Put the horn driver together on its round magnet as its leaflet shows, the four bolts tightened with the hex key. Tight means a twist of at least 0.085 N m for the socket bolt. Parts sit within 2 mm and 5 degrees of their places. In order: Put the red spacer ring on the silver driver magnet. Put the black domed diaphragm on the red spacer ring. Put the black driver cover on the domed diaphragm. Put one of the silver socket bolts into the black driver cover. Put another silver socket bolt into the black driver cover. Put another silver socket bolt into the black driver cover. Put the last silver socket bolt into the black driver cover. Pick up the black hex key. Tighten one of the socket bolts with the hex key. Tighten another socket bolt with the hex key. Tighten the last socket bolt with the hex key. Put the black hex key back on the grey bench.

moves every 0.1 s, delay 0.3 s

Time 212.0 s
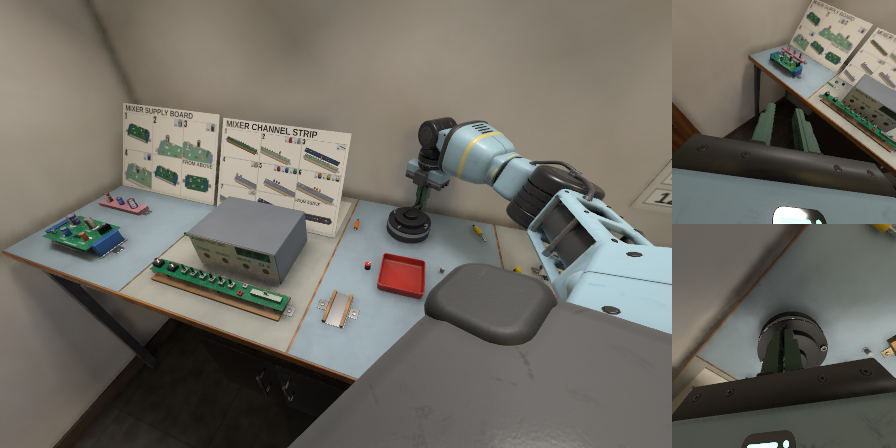C541 R563618410500600500570500428004e589564337 L360571264472541587595500531025e387562141 E460540

hold
R500500500
R500500500500503500500
R500500500500520500500
R499500501500538500500
R499500501500546500500
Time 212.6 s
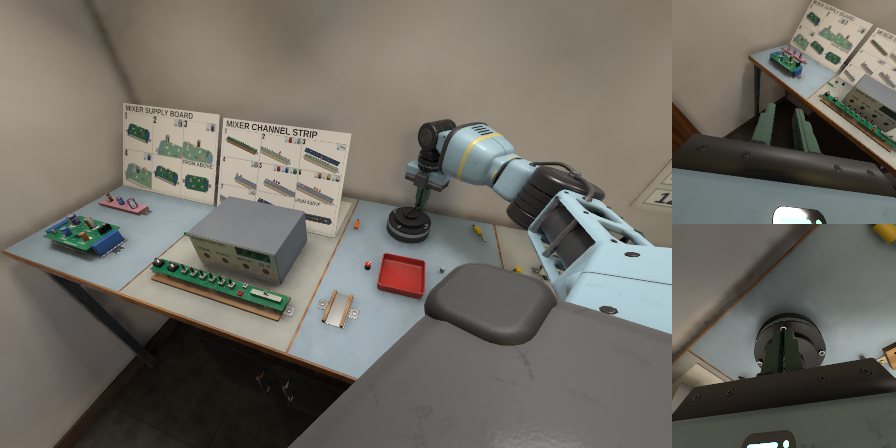C541 R563619410500600500572500431004e589565337 L360571264472541587595500531025e387562141 E460540

R500500501501547500500e500499500
R500500501501547500500
R500500501500547500500
R500500501500547500500
R500500501501548500500
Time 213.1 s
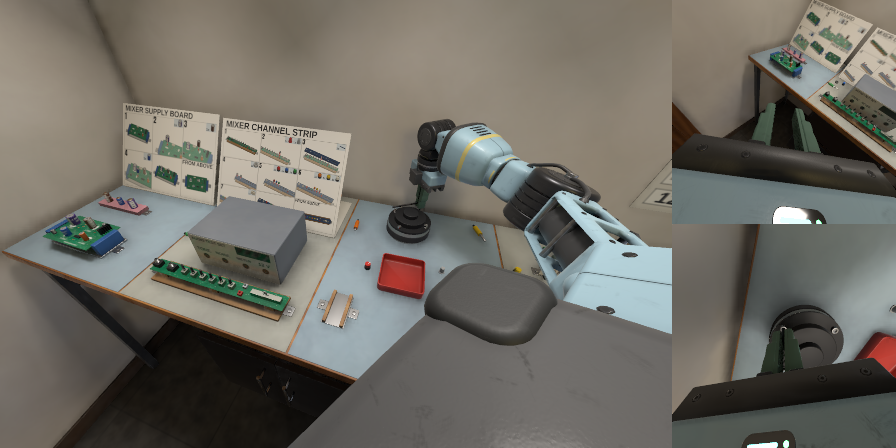C541 R563619411500600500515500401004e588565337 L360571264472541587595500531025e387562141 E460540

R501500501501547500500
R501500501501547500500e501499500
R501500501501547500500
R501500501501545500500
R501500501500527500500
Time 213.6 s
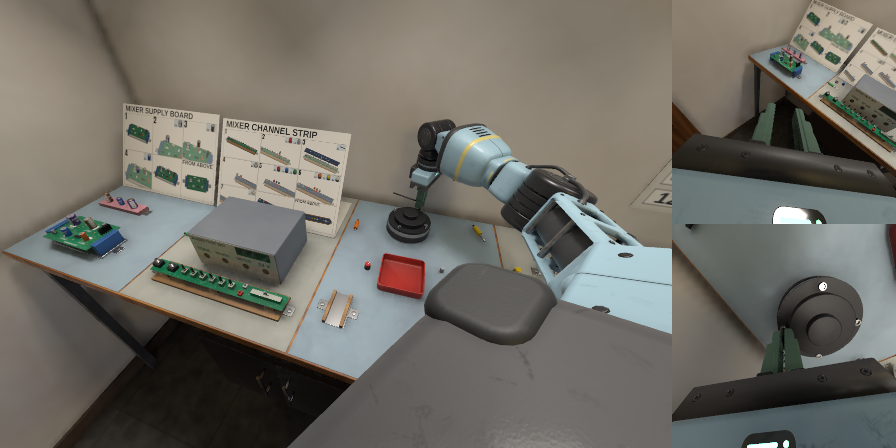C541 R563619412499600500432500427004e587566338 L359572264472541587595500531025e387562141 E460540

R500500500500509500500
hold
hold
R500497500
R500495500500497500500
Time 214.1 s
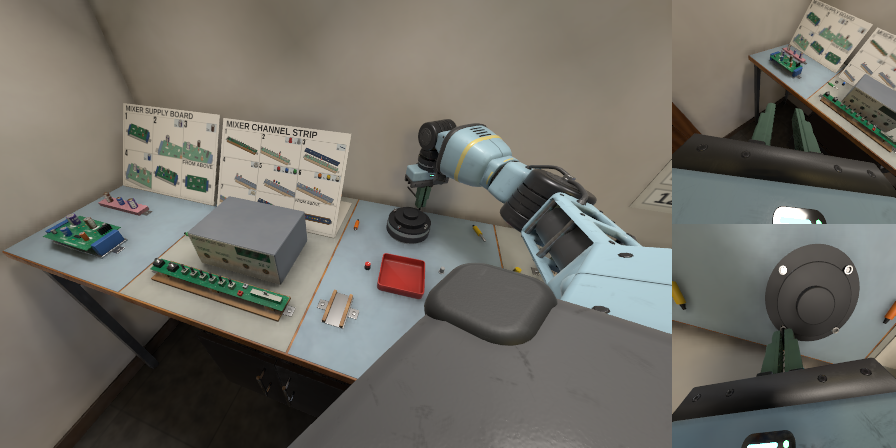C541 R564619412500600500402500478004e587566338 L360571264472541587595500531025e387562141 E460540

R500496500500480500500
R499499500500462500500
R499500500499454500500
R499500499499453500500
R499500499499454500500
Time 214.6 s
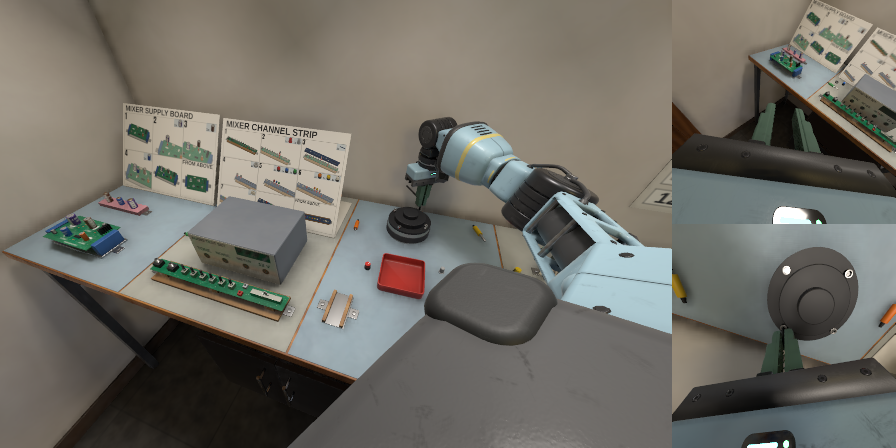C541 R564618412500600501404500473004e588566338 L360571264472541587595500531025e387562141 E460540

R500500499500453500500
R500501499500453500500e503496500
R500501498499452500500
R500500499499453500500
R500500499499453500500
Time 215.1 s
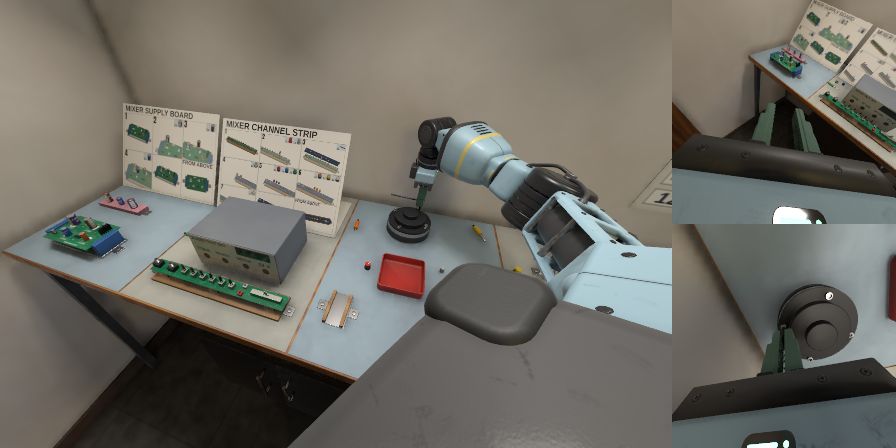C541 R563618411499600500466500406004e588566338 L360571264472541587595500531025e387562141 E460540

R501500499500453500500
R501501499500456500500
R501503499500473500500
R500504500500490500500
hold
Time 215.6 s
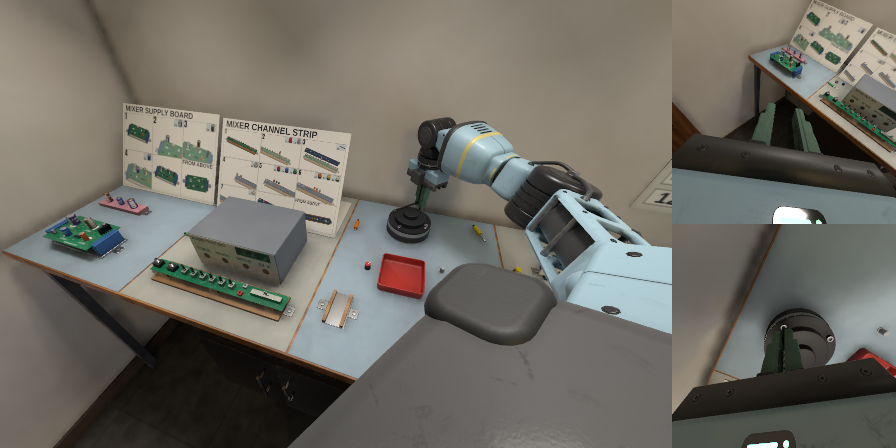C541 R563618411500600500553500415004e589564337 L360571264472541587595500531025e387562141 E460540

R500501500
hold
hold
R500500500
R500500500500503500500
R500500500500520500500
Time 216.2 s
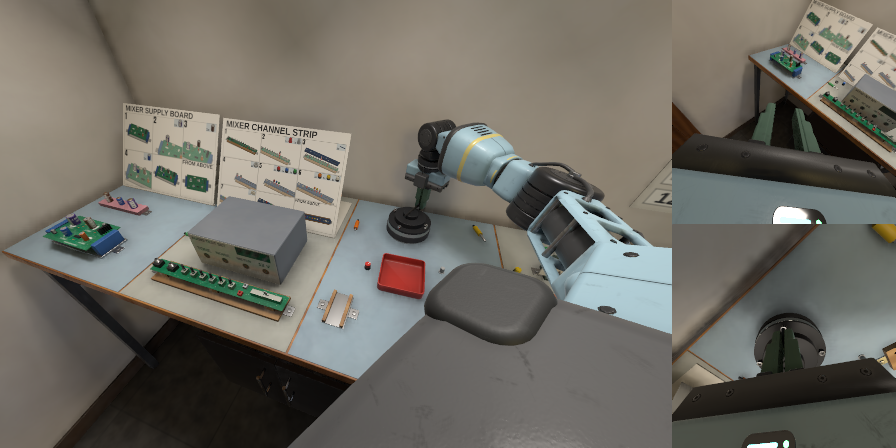C541 R563619410500600500572500431004e589565337 L360571264472541587595500531025e387562141 E460540

R499500501500538500500
R499500501500545500500e498499501
R500500501501546500500
R500500501501547500500
R500500501501548500500
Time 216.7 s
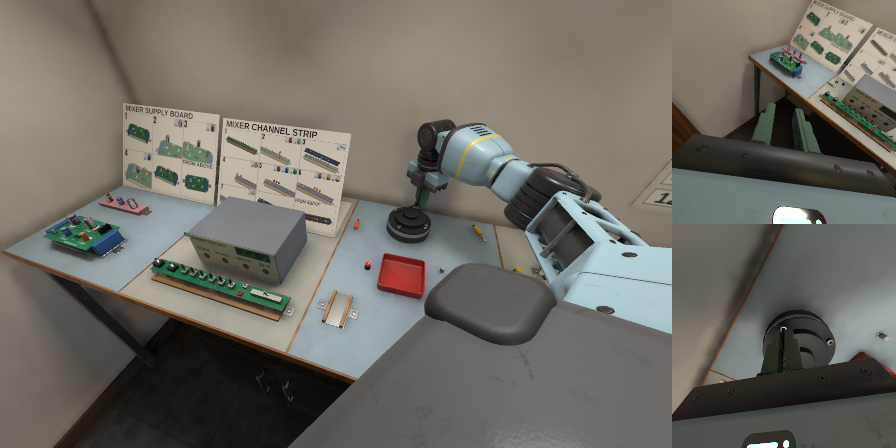C541 R563619411500600500541500409004e588565337 L360571264472541587595500531025e387562141 E460540

R500500501500548500500
R500500501500545500500
R500500501500528500500
R500500500
R500500500500502500500
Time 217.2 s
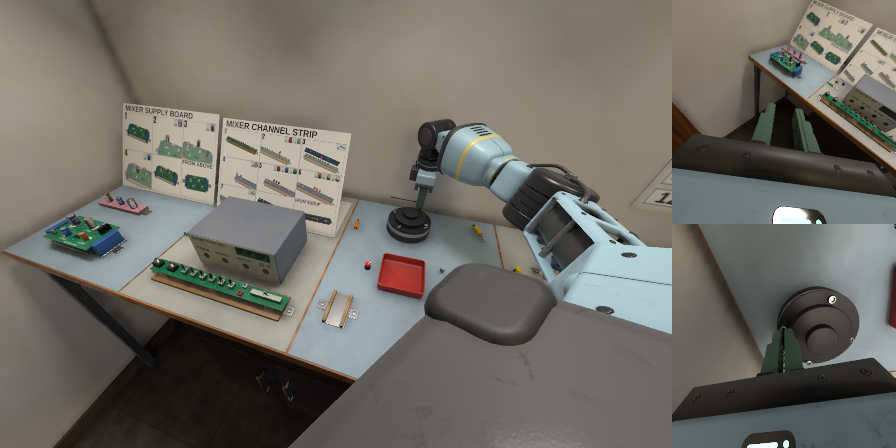C541 R563619411499600500455499411004e588566337 L360571264472541587595500531025e387562141 E460540

hold
R500500500500503500500
R500500500500511500500
R500500500500518500500
R500501500500514500500
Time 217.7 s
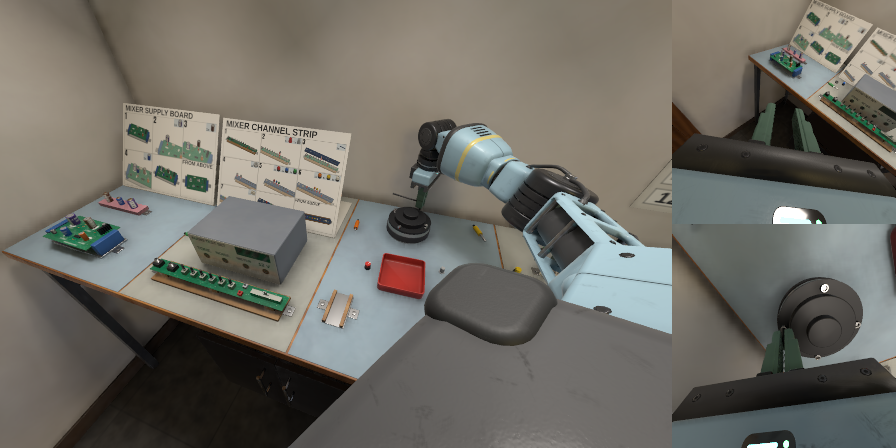C541 R563619411499600500441500419004e588566338 L360571264472541587595500531025e387562141 E460540

hold
hold
R500500501500521500500e499497501
R500500501500537500500
R500500501500527500500
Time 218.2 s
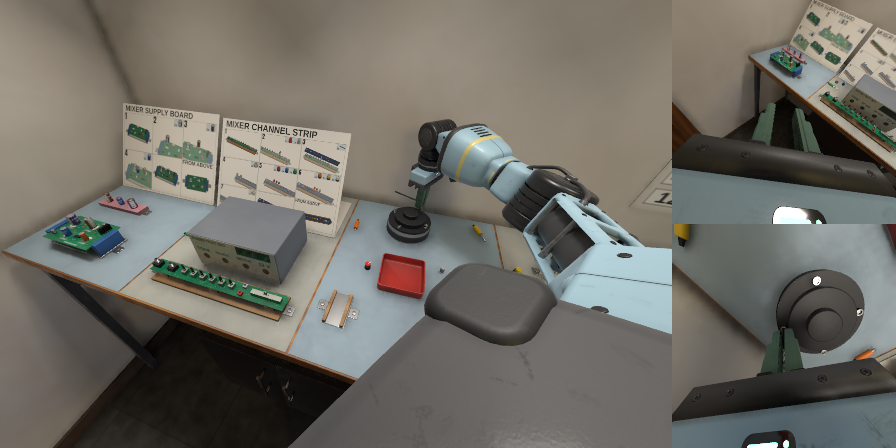C541 R563619412499600501428500431004e588566337 L360571264472541587595500531025e387562141 E460540

R500500500
hold
hold
R500500500499491501500
R499500500499482501500
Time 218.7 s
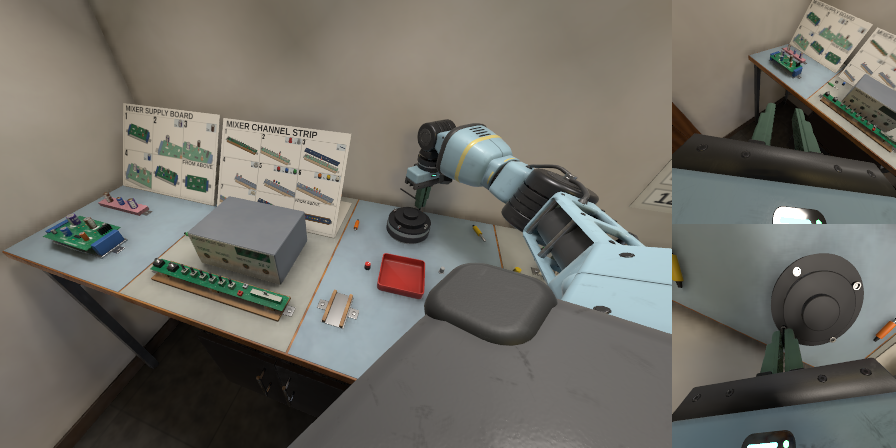C541 R563619412500600501409501459005e588566338 L359572264472541587595500531025e387562141 E460540

R499500500500487500500
hold
hold
R500498500
R500494500
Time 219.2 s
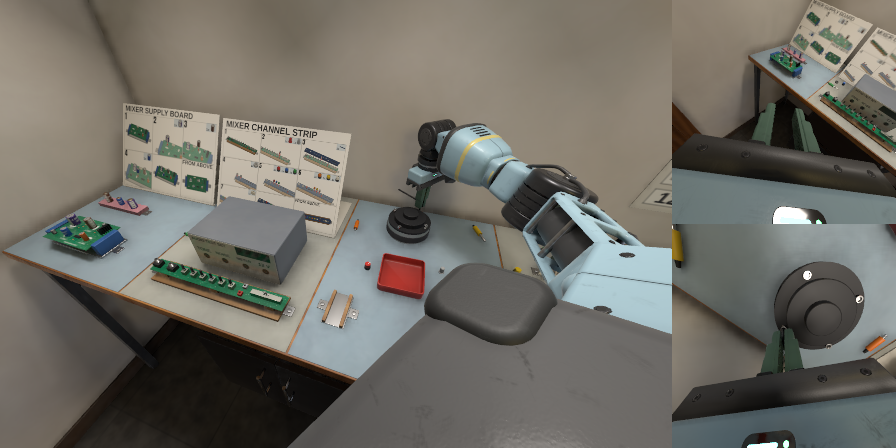C541 R563619412500600501417500444004e588566338 L359571264472541587595500531025e387562141 E460540

R498488500
R495485500
R484489500
R472496500
R466500501
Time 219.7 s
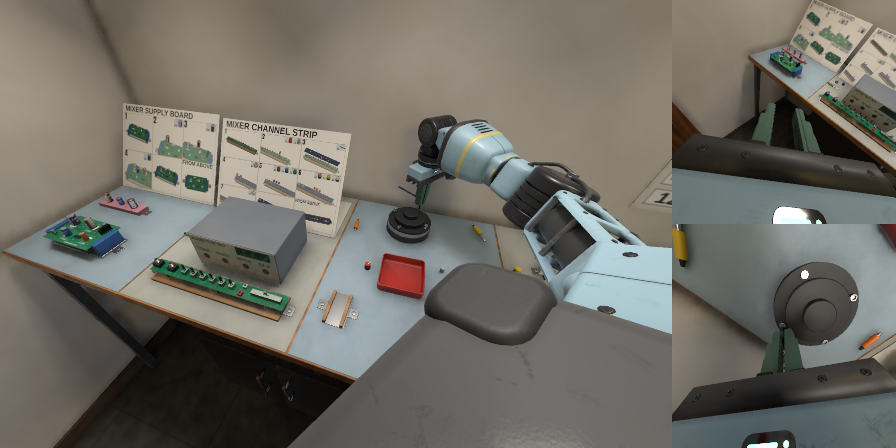C541 R563616412499600501418500443004e588565338 L359571264472541587595500531025e387562141 E460540

R467500501500499500500
R475500500
R483500500
R491500500
hold
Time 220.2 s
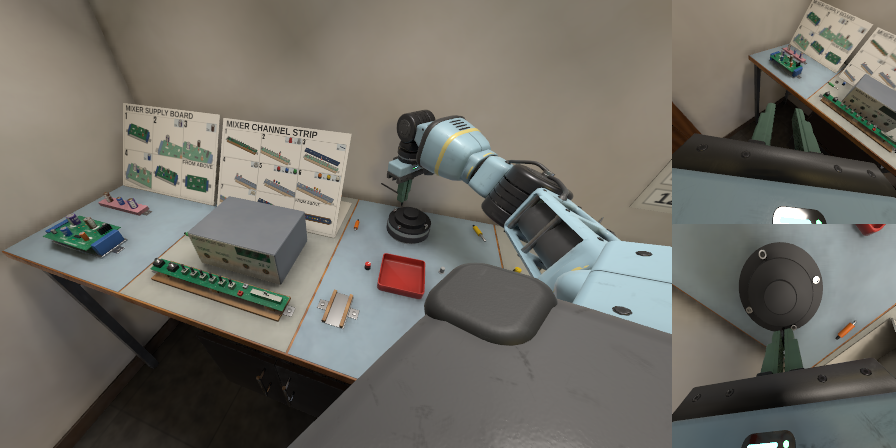C541 R548614412500600501418500443004e580566340 L360572264472541587595500531025e387562141 E460540

hold
hold
hold
R501500500
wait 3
R500501499500479500500
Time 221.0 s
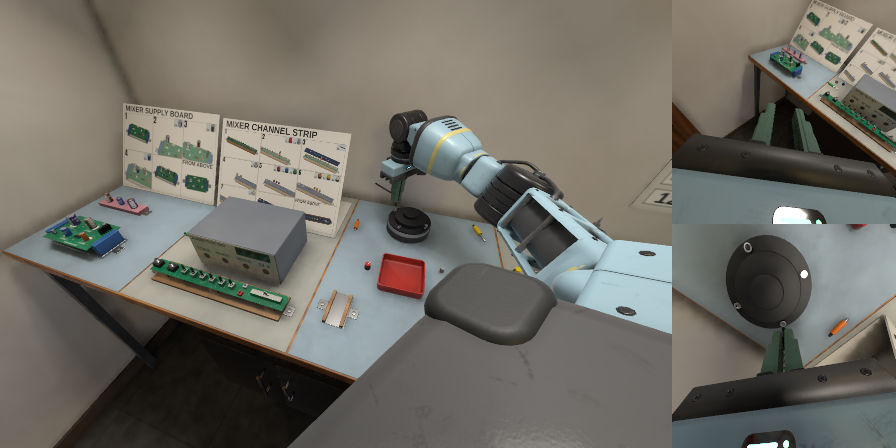C541 R544613412500600501418500443004e577566341 L360571264472541587595500531025e387562141 E460540

R499501499499457500500
R499500499499450500500
R499500499499449500500e502495500
R500500499500449500500
R500500499500449500500
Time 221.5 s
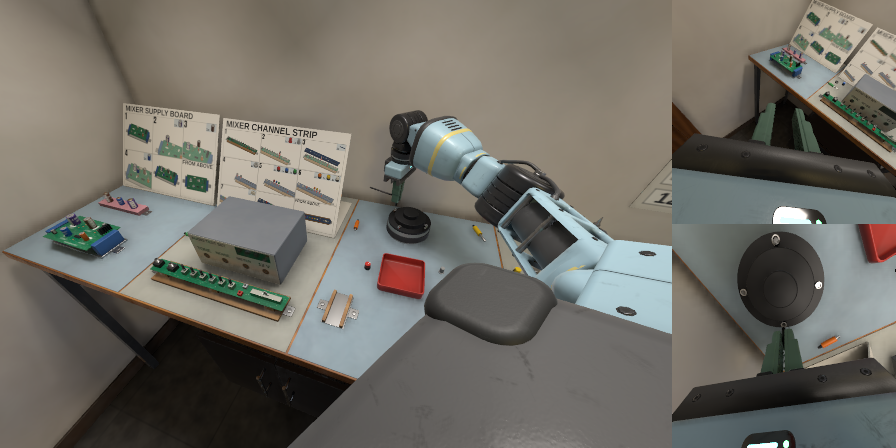C541 R544614411499600500440500420004e577566341 L359571264472541587595500531025e387562141 E460540

R500500498499449500500
R500501498499449500500
R500500499499450501500
R501500499499449500500
R501500499500449500500
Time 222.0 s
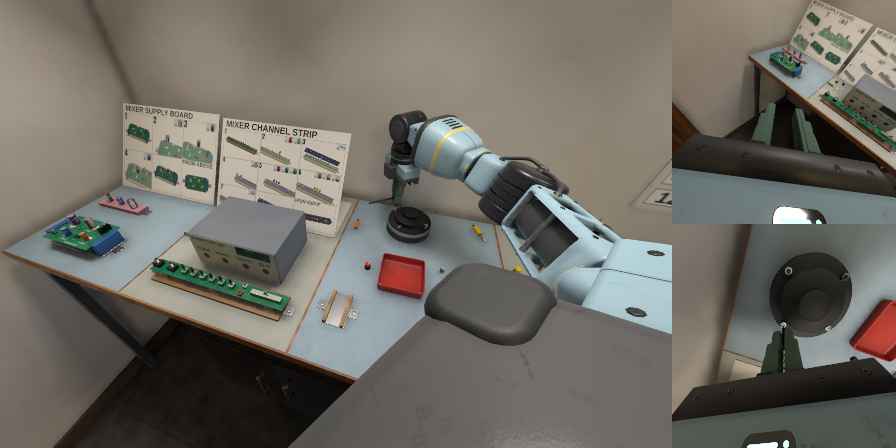C541 R544614410500600499541500409004e578564341 L360571264472541587595500531025e387562141 E460540

R501500499500453500500
R501501500500471500500
R500500500500489500500
R500500500
hold
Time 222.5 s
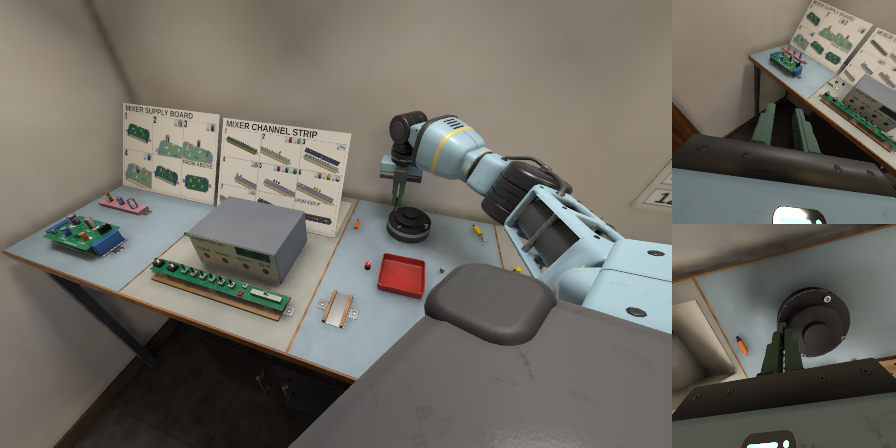C541 R545614410500600500597500475004e579564341 L360571264472541587595500531025e387562141 E460540

hold
R500503500e501497500
R501507500
R501506500
R500505500
hold
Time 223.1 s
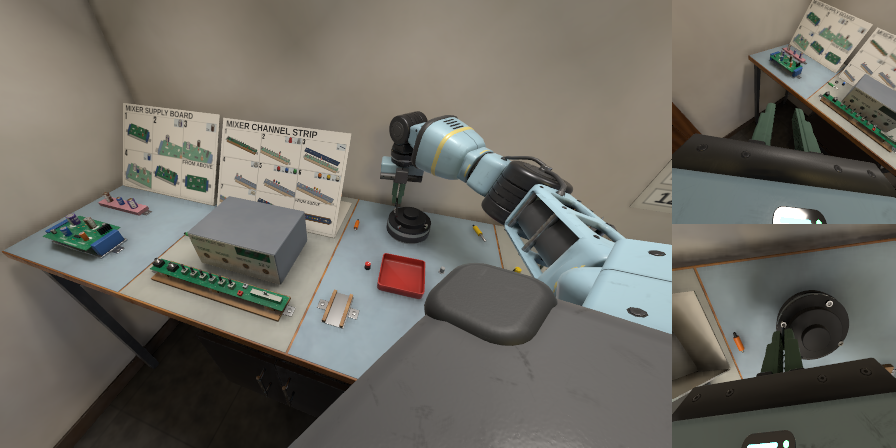C541 R545614410500600500598500479004e579564341 L360571264472541587595500531025e387562141 E460540

hold
hold
R500502500
R500504500
hold
R500502499
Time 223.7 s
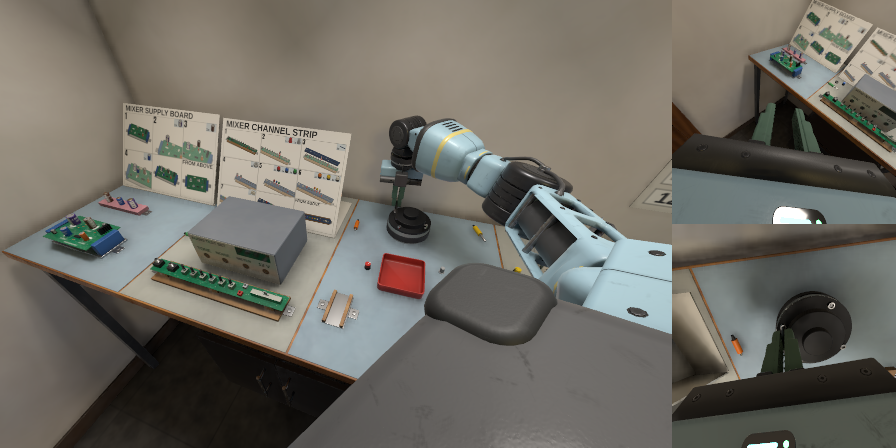C541 R545617410500600500598500479004e580564341 L360571264472541587595500531025e387562141 E460540

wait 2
R500500499
R500498499
hold
R500500500
R500502500
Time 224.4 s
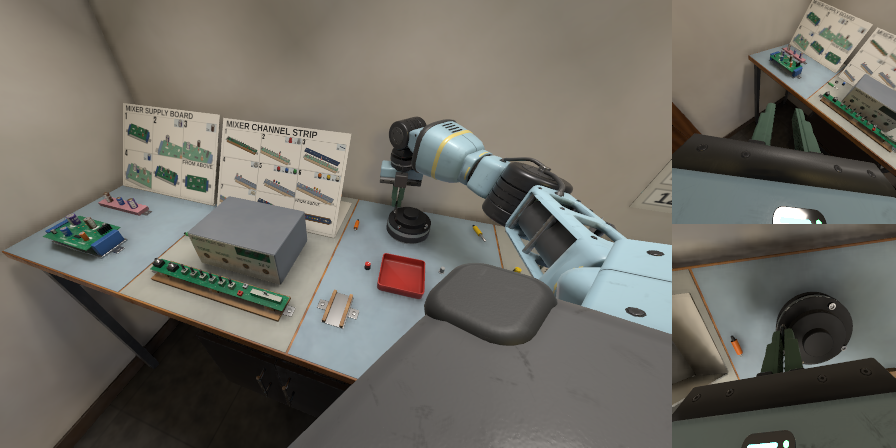C541 R545617410500600500598500479004e580564341 L360571264472541587595500531025e387562141 E460540

R500504500
hold
hold
R500501499
R500499499
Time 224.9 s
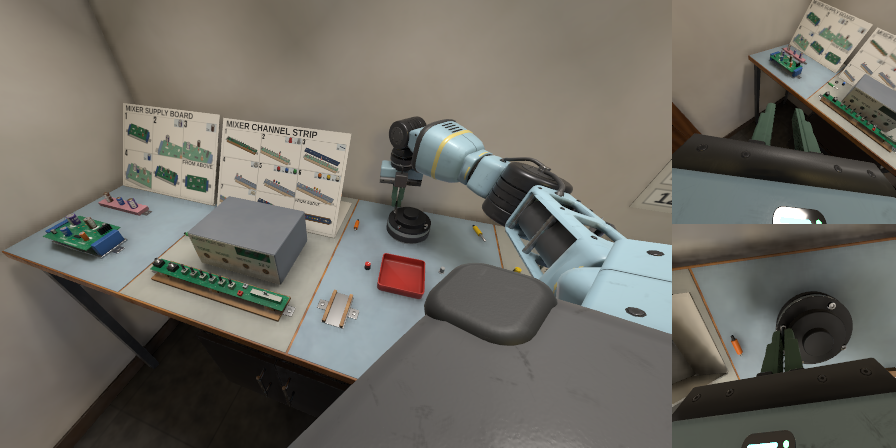C541 R545617410500600500598500479004e580564341 L360571264472541587595500531025e387562141 E460540

hold
hold
R499502500
R499504500
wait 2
R500502500
R500500500499499501500
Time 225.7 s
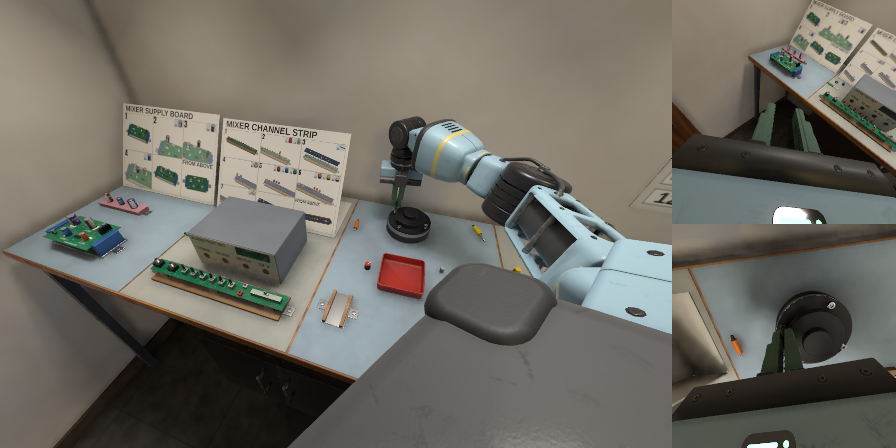C541 R545617410500600500598500479004e579564341 L360571264472541587595500531025e387562141 E460540

R500500500499495501500
R501500501500492500500
R501501501500494500500
R500503501500497500500
R500503500
hold
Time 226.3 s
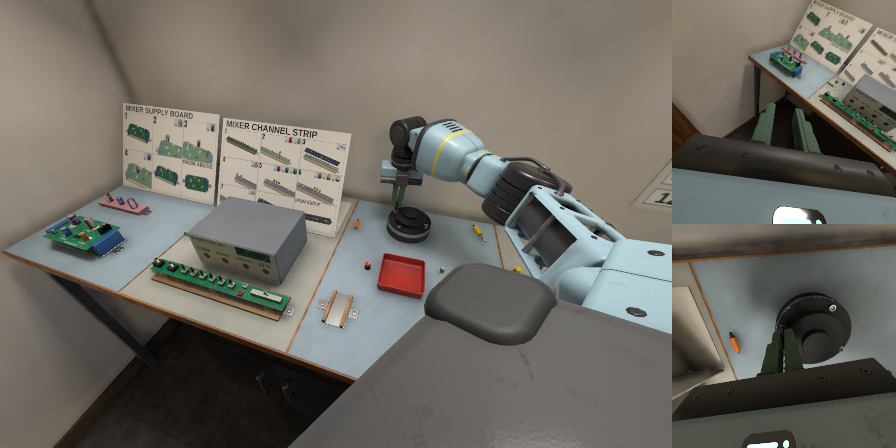C541 R545617410500600499599500486004e579564341 L360571264472541587595500531025e387562141 E460540

hold
R500500500
R500499500500502500500
R500498500500511500500
R500499500500519500500
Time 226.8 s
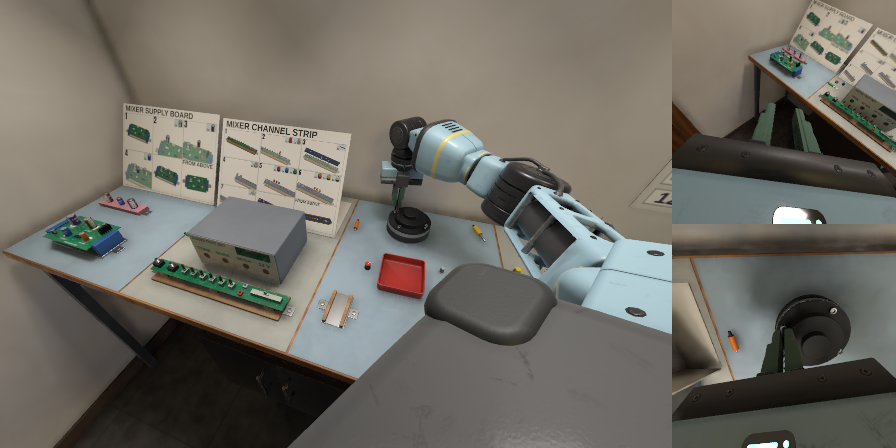C541 R545617410500600499599500488004e579564341 L360571264472541587595500531025e387562141 E460540

R500502500500514500500
R500504500
hold
hold
R500500500
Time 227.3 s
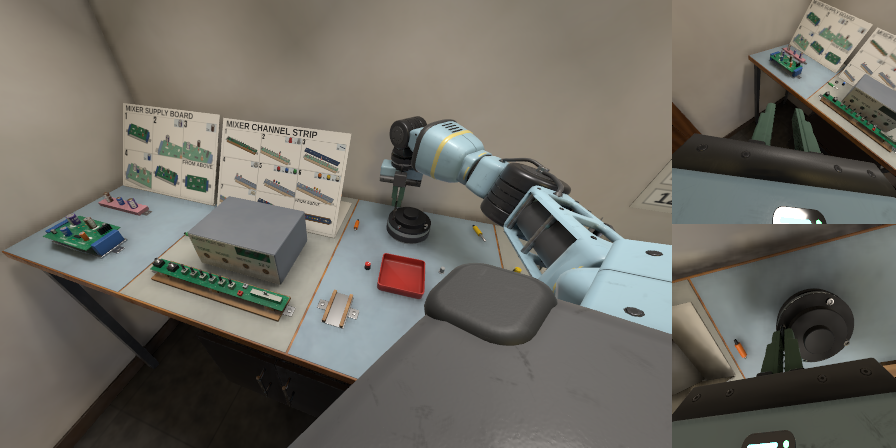C541 R545617410499600499595500469004e579565341 L360571264472541587595500531025e387562141 E460540

R500498500500497499500
R500498500500484500500
R501499500500472500500
R501502500500479500500
R500504500500492500500
hold
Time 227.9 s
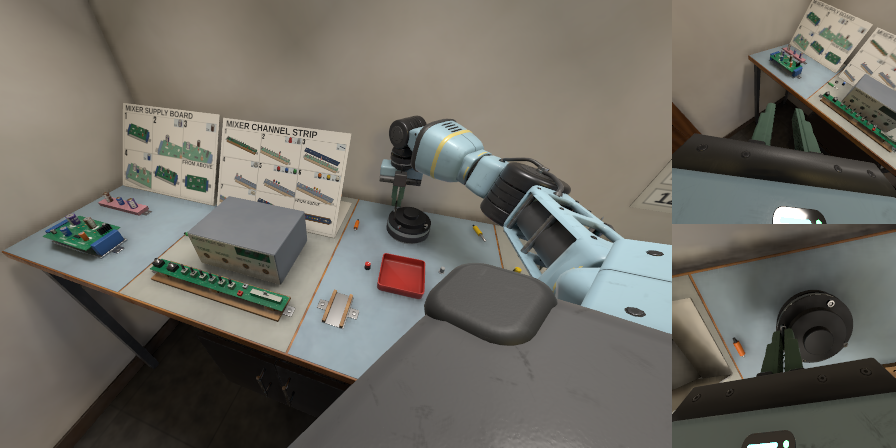C541 R545617410500600499598500479004e579565341 L360571264472541587595500531025e387562141 E460540

hold
hold
R500500500
R500499500500504500500
R500498500500523500500
R500499500500539500500
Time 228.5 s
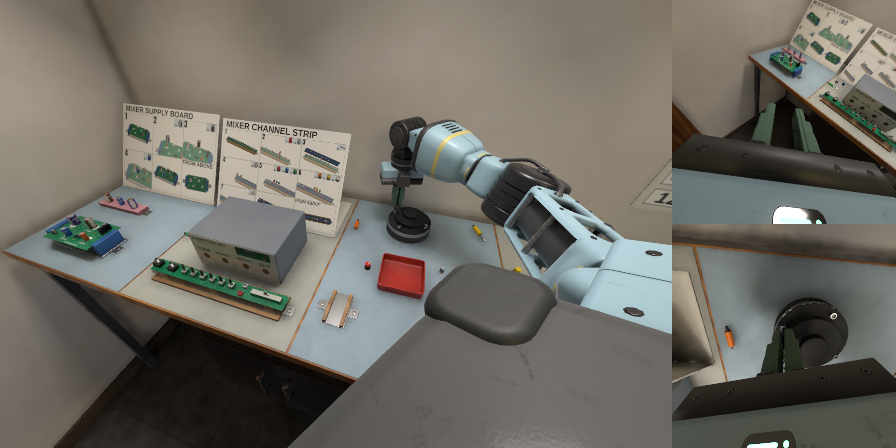C541 R545617410500600500600500499004e579565341 L360571264472541587595500531025e387562141 E460540

R499502500500529500500
R499504500
hold
hold
R500500500500500500500
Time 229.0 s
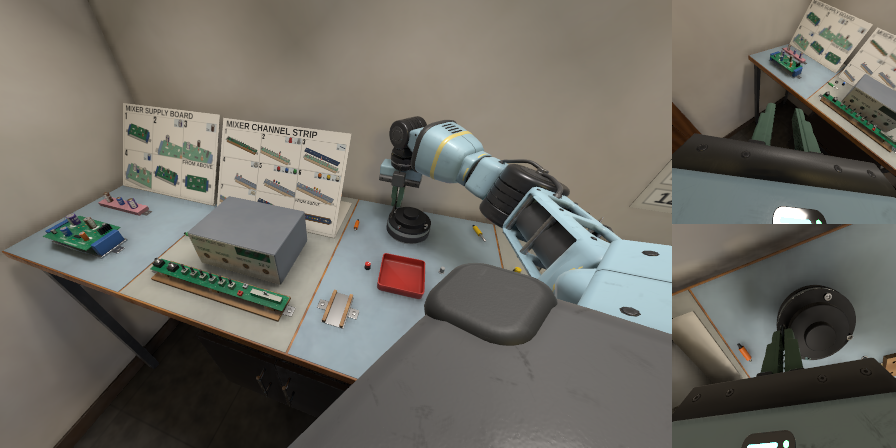C541 R545617410500600499591500459004e579565341 L360571264472541587595500531025e387562141 E460540

hold
R500500500500504500500
R500500500500522500500e501497500
R499500501500541500500
R499500501500550500500
R500500501501552499500
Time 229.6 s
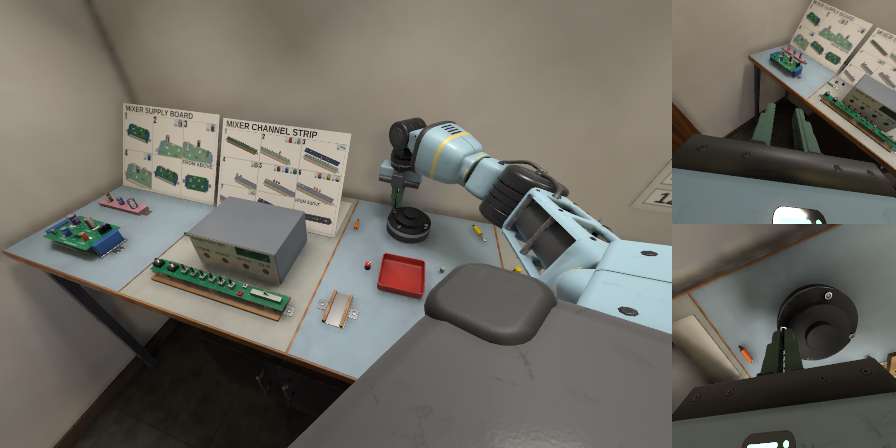C541 R545618410500600499588500453004e579566341 L360571264472541587595500531025e387562141 E460540

R500500501501551499500
R500500501501552500500
R500500501501552500500
R501500502500552500500e499499500
R501500502500552500500
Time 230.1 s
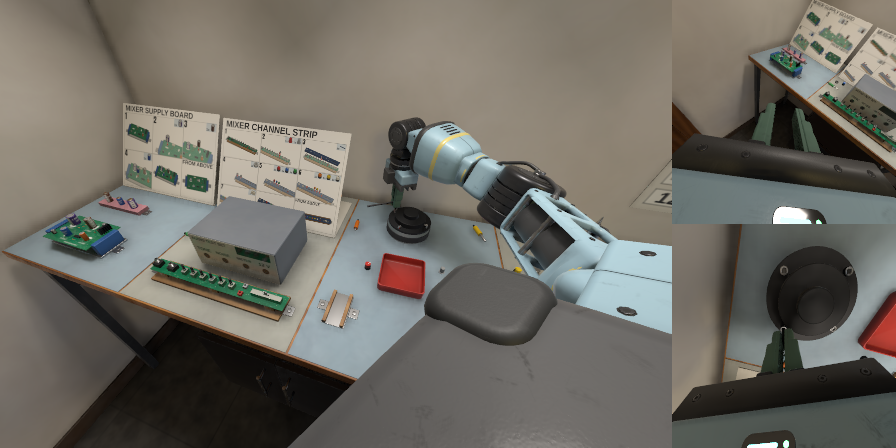C541 R544618411500600500514500401004e578566341 L360571264472541587595500531025e387562141 E460540

R501500501501552500500
R501500501501552500500
R502500501501552500500
R502500501501552499500
R502500501501552499500
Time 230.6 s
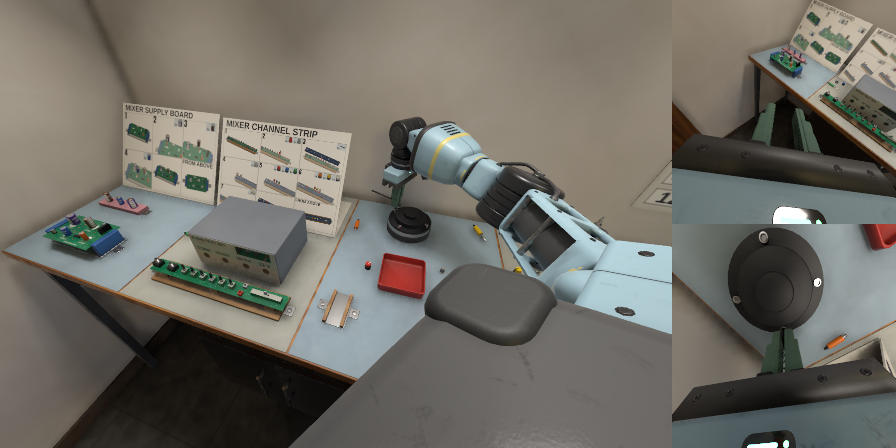C541 R545618411499600500432500427004e578567341 L360571264472541587595500531025e387562141 E460540

R502500500501551500500e501500499
R502500500501551500500
R502500500501552500500
R502500500501553499500
R502500499500552499500
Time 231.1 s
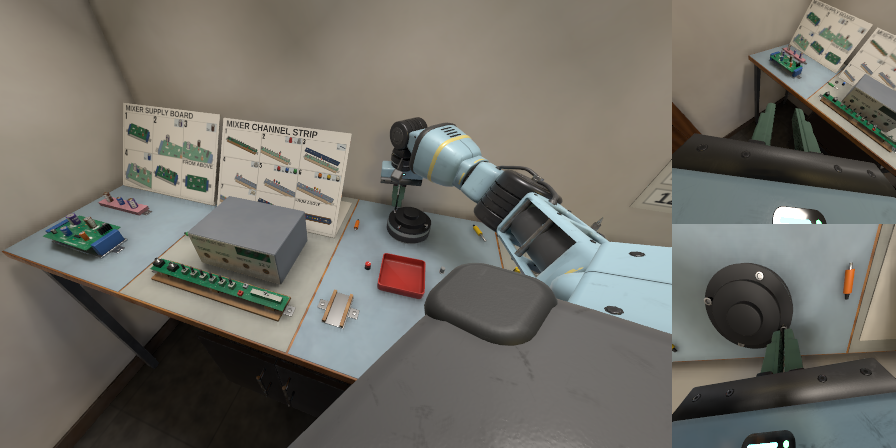C541 R545618412500600501403499526004e577568341 L359571264472541587595500531025e387562141 E460540

R502500499501552500500e502502500
R501500499501552500500
R501500499501552499500
R501500499500552499500
R501500499501552500500e500501500
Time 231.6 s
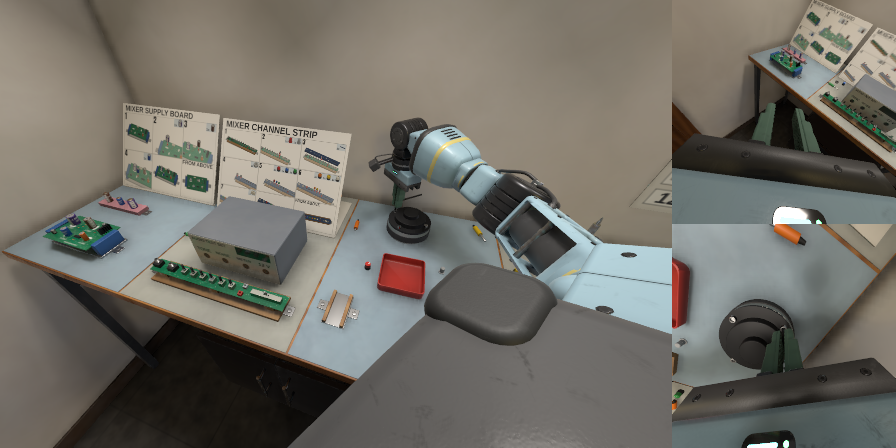C541 R546618411500600500469500595004e577570340 L360572264472541587595500531025e387562141 E460540

R500500499501552500500
R500500499501548499500
R500500499500531499500
hold
R501500500
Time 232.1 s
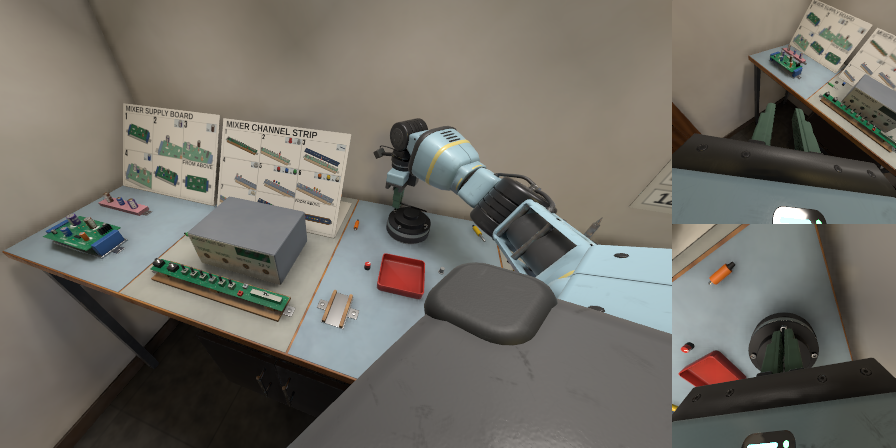C541 R545618411500600500561500579004e577571340 L359572264472541587595500531025e387562141 E460540

hold
hold
R501497500
R501494500500496500500
R501495500500477500500
R500498501500457500500
